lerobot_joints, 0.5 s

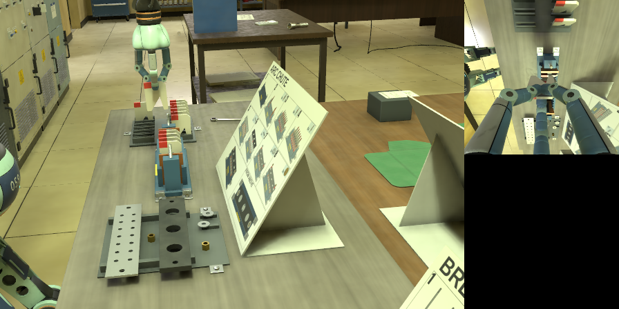R joints -11 13 109 -1 50 42, 427 86 205, 1 1 -100, 86 -50 0, 1, tips 0 -7 145, 6 2 145, -10 6 146. Torso joints 283. Base. Camera 448 -1238 530, 12 92 -37, 99 -14 -3
{"j1.pos": -11.2, "j2.pos": 13.1, "j3.pos": 109.2, "j4.pos": -1.3, "j5.pos": 50.0, "j6.pos": 42.2, "grip.pos": 0, "thumb_x.pos": 0.0, "thumb_y.pos": -7.3, "thumb_z.pos": 145.2, "index_x.pos": 5.6, "index_y.pos": 2.1, "index_z.pos": 145.4, "middle_x.pos": -10.0, "middle_y.pos": 5.7, "middle_z.pos": 146.1, "t1.pos": 283.3, "forward.pos": 0.0, "left.pos": 0.0, "turn_left.pos": 0.0}

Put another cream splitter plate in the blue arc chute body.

{"j1.pos": 4.0, "j2.pos": 15.6, "j3.pos": 106.7, "j4.pos": 0.6, "j5.pos": 49.9, "j6.pos": 25.9, "grip.pos": 9, "thumb_x.pos": 0.0, "thumb_y.pos": 9.4, "thumb_z.pos": 135.1, "index_x.pos": -16.4, "index_y.pos": -9.2, "index_z.pos": 128.4, "middle_x.pos": 13.5, "middle_y.pos": -7.8, "middle_z.pos": 128.6, "t1.pos": 283.3, "forward.pos": -0.1, "left.pos": 0.0, "turn_left.pos": 0.0}
